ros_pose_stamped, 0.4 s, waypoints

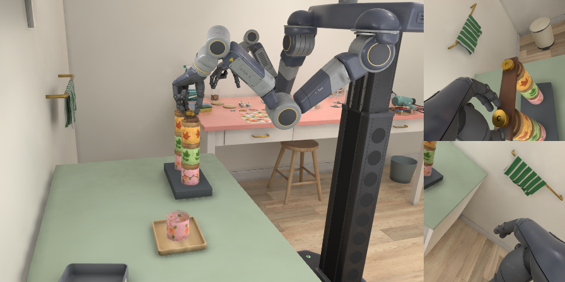R 307 -418 1058, 0 0 -100, 100 0 0, 96, tips 15 -12 123, 23 106 124, 6 106 125, -10 40 66, -22 39 60. L 582 54 1077, 0 0 -100, -54 84 0, 34, tips 15 -22 124, 24 -71 126, 6 -71 125, -10 -40 65, -21 -39 59. Base. Camera 838 1118 1344, -28 -91 -32, -96 28 3
right_pose: {position: {x: 0.3070, y: -0.4177, z: 1.0579}, orientation: {x: -0.707, y: -0.707, z: 0.000, w: 0.002}}
right_gripper: {position: 0.0960}
right_thumb: {thumb_x: 0.0150, thumb_y: -0.0123, thumb_z: 0.1230}
right_index: {index_x: 0.0232, index_y: 0.1055, index_z: 0.1243}
right_middle: {middle_x: 0.0061, middle_y: 0.1063, middle_z: 0.1253}
right_ring: {ring_x: -0.0098, ring_y: 0.0402, ring_z: 0.0662}
right_little: {little_x: -0.0215, little_y: 0.0392, little_z: 0.0598}
left_pose: {position: {x: 0.5816, y: 0.0542, z: 1.0774}, orientation: {x: -0.280, y: 0.960, z: 0.001, w: 0.001}}
left_gripper: {position: 0.0339}
left_thumb: {thumb_x: 0.0146, thumb_y: -0.0223, thumb_z: 0.1242}
left_index: {index_x: 0.0241, index_y: -0.0713, index_z: 0.1257}
left_middle: {middle_x: 0.0058, middle_y: -0.0712, middle_z: 0.1248}
left_ring: {ring_x: -0.0098, ring_y: -0.0400, ring_z: 0.0652}
left_little: {little_x: -0.0210, little_y: -0.0387, little_z: 0.0592}
base: {forward: 0.0000, left: 0.0000, turn_left: 0.000}

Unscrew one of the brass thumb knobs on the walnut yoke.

right_pose: {position: {x: 0.3069, y: -0.4178, z: 1.0578}, orientation: {x: -0.707, y: -0.707, z: 0.001, w: 0.001}}
right_thumb: {thumb_x: 0.0149, thumb_y: -0.0120, thumb_z: 0.1231}
right_index: {index_x: 0.0231, index_y: 0.1056, index_z: 0.1243}
right_middle: {middle_x: 0.0059, middle_y: 0.1063, middle_z: 0.1253}
right_ring: {ring_x: -0.0098, ring_y: 0.0402, ring_z: 0.0660}
right_little: {little_x: -0.0213, little_y: 0.0392, little_z: 0.0597}
left_pose: {position: {x: 0.5815, y: 0.0544, z: 1.0740}, orientation: {x: 0.115, y: 0.993, z: 0.001, w: -0.002}}
left_gripper: {position: 0.0211}
left_thumb: {thumb_x: 0.0146, thumb_y: -0.0273, thumb_z: 0.1242}
left_index: {index_x: 0.0241, index_y: -0.0643, index_z: 0.1252}
left_middle: {middle_x: 0.0058, middle_y: -0.0632, middle_z: 0.1248}
left_ring: {ring_x: -0.0098, ring_y: -0.0400, ring_z: 0.0657}
left_little: {little_x: -0.0206, little_y: -0.0388, little_z: 0.0594}
